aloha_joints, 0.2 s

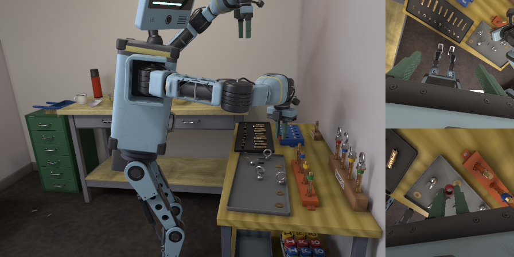R joints 93 39 -86 84 83 -87 7, 534 -240 129, 0 0 -100, 62 -78 0, 18. L joints 143 4 -93 55 124 -112 57, 453 26 536, 1 0 -100, 0 -100 0, 110. Torso joints 497. Base. Camera 71 -1334 558, 8 95 -31, 99 -10 -6
[2.495, 0.070, -1.630, 0.962, 2.169, -1.947, 0.986, 1.00, 1.628, 0.674, -1.507, 1.463, 1.452, -1.522, 0.115, 0.17, 0.497, 0.000, 0.000, 0.000]

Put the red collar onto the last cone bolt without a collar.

[2.493, 0.070, -1.631, 0.962, 2.169, -1.946, 0.986, 1.00, 1.658, 0.672, -1.492, 1.366, 1.475, -1.549, 0.189, 0.12, 0.497, 0.000, 0.000, 0.000]
